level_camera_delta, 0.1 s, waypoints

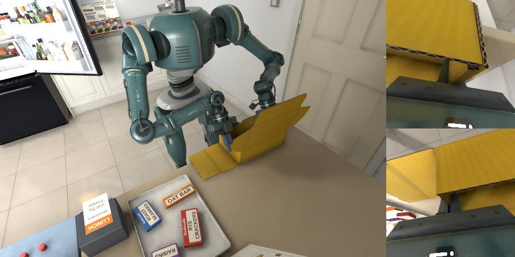R 99 617 616, 24 85 -47, 89 0 46, 2. L 308 625 700, 25 85 -47, 89 -1 46, 10. Base. Camera 1513, -5 63 77, 100 8 0

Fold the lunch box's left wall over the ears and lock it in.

R501501500500500499498 L503518501501500500499 B500500500
